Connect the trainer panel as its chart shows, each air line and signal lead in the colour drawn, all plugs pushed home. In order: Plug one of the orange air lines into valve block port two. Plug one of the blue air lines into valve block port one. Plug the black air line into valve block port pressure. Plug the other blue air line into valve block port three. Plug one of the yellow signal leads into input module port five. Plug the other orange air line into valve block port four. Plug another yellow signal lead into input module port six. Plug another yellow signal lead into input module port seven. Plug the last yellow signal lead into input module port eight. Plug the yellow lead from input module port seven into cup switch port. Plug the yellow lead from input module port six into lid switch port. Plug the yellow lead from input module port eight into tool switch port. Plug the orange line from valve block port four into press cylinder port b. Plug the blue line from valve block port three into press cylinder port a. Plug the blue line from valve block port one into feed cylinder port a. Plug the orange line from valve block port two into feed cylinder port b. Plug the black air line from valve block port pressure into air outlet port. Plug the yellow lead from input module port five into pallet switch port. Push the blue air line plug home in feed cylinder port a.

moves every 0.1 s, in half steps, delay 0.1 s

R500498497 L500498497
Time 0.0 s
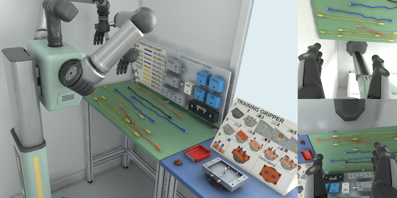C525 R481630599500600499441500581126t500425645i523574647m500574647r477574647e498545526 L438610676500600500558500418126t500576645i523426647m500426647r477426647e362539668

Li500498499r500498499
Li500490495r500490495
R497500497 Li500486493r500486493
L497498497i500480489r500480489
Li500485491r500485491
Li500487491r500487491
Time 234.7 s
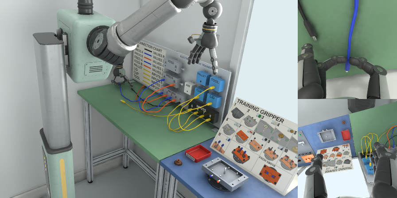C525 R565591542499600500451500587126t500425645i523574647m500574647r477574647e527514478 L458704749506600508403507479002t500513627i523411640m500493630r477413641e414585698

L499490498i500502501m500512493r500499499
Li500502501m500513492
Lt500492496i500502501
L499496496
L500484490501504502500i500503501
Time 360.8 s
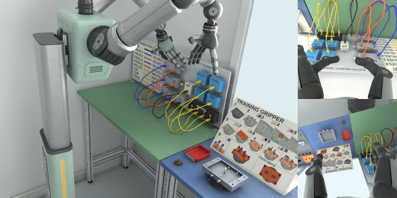C525 R565592541499600500451500587126t500425645i523574647m500574647r477574647e527514478 L538614626537589527440500580036t500527629i523397629m500474630r477397629e467519656

hold
hold
L497498500
hold
hold
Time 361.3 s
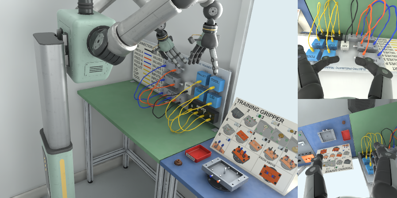C525 R565592541499600500451500587126t500425645i523574647m500574647r477574647e527514478 L538614626536589527440500580036t500527629i523397629m500474630r477397629e467519656

L496498501
hold
hold
L496498501
hold
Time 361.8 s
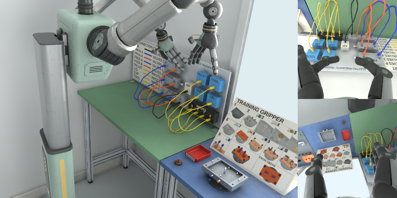C525 R565592541499600500451500587126t500425645i523574647m500574647r477574647e527514478 L538614626536589527440500580036t500527629i523397629m500474630r477397629e467519656

hold
hold
hold
hold
hold
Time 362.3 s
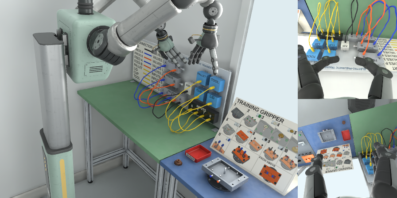C525 R565592541499600500451500587126t500425645i523574647m500574647r477574647e527514478 L538614626536589527440500580036t500527629i523397629m500474630r477397629e467519656

hold
hold
hold
hold
hold
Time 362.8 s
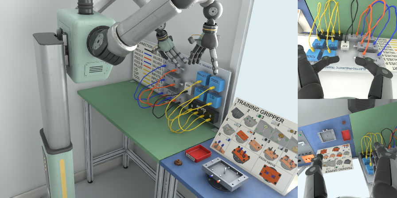C525 R565592541499600500451500587126t500425645i523574647m500574647r477574647e527514478 L538614626536589527440500580036t500527629i523397629m500474630r477397629e467519656

done
